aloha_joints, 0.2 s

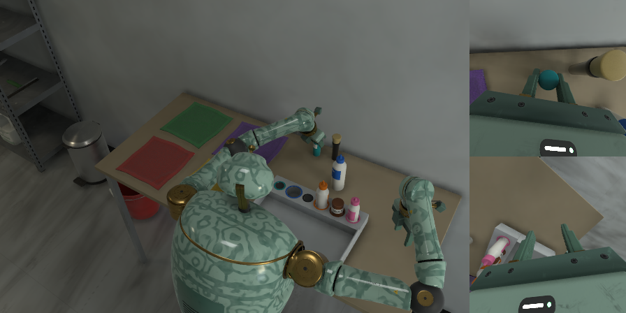R joints 146 83 -95 114 -140 157 -170, 419 -421 180, 0 0 -100, -67 -74 0, 52. L joints 105 6 -69 51 88 -94 55, 775 55 72, 46 -11 -88, -27 -96 -2, 33. Torso joints 139. Base. Camera -519 -545 1379, 56 45 -70, 57 -82 -8
[1.831, 0.103, -1.196, 0.891, 1.529, -1.642, 0.952, 0.30, 2.545, 1.442, -1.653, 1.998, -2.439, 2.743, -2.971, 0.47, 0.139, 0.000, 0.000, 0.000]

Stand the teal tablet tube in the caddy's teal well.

[1.832, 0.100, -1.195, 0.884, 1.529, -1.641, 0.948, 0.28, 2.545, 1.442, -1.653, 1.998, -2.439, 2.743, -2.971, 0.47, 0.139, 0.000, 0.000, 0.000]
